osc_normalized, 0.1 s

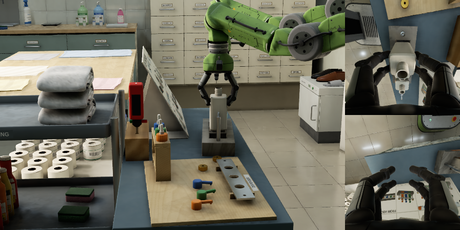R 432 -435 171, 0 0 -100, 0 100 0, 30, tips 18 -23 147, 18 23 147, -18 23 147, -18 -23 147. L 441 -69 158, -1 1 -100, 100 2 -1, 45, tips 18 30 146, 18 -31 146, -18 -31 146, -18 31 146. Base. Camera 433 1471 519, 9 -96 -26, -100 -9 -1

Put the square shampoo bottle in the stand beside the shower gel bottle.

[0.000, 0.000, 0.000, 0.000, 0.000, 0.000, 0.52, 0.000, 0.000, 0.000, 0.000, 0.000, 0.000, 0.000, 0.000, 0.000, 0.000, 0.000, 0.000, 0.000, 0.000, 0.000, 0.000, 0.000, 0.000, 0.51, 0.000, 0.000, 0.000, 0.000, 0.000, 0.000, 0.000, 0.000, 0.000, 0.000, 0.000, 0.000, 0.000, 0.000, 0.000]
